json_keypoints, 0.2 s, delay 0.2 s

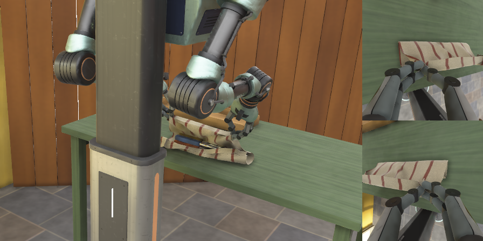R 285 -132 125, 32 37 -87, 14 -93 -35, 0, tips 0 -5 145, 12 7 146, -12 4 147. L 288 134 130, 31 -37 -87, -12 -93 35, 0, tips 0 6 145, 12 -6 146, -12 -4 145. Base. Camera -1011 -733 660, 80 50 -34, 55 -83 6
{"right": {"points": [247.2, -176.2, 229.9, 284.0, -122.4, 128.7, 286.7, -141.0, 121.8], "thumb": [0.0, -5.4, 145.4], "index": [11.5, 6.6, 145.9], "middle": [-11.5, 4.2, 146.5]}, "left": {"points": [250.3, 178.6, 234.8, 286.7, 124.5, 133.5, 289.1, 143.1, 126.5], "thumb": [0.0, 5.5, 144.9], "index": [11.5, -6.0, 145.5], "middle": [-11.5, -4.0, 145.4]}, "base": [0.0, 0.0, 0.000]}

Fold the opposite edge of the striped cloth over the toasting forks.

{"right": {"points": [210.2, -173.1, 170.9, 260.3, -122.2, 74.0, 263.6, -141.0, 67.9], "thumb": [0.0, 17.5, 131.9], "index": [11.5, -9.7, 138.2], "middle": [-11.5, -12.5, 137.7]}, "left": {"points": [210.7, 177.1, 176.8, 259.5, 124.7, 80.0, 262.6, 143.3, 73.5], "thumb": [0.0, -16.5, 131.7], "index": [11.5, 10.3, 137.4], "middle": [-11.5, 11.1, 137.5]}, "base": [0.1, 0.0, 0.000]}
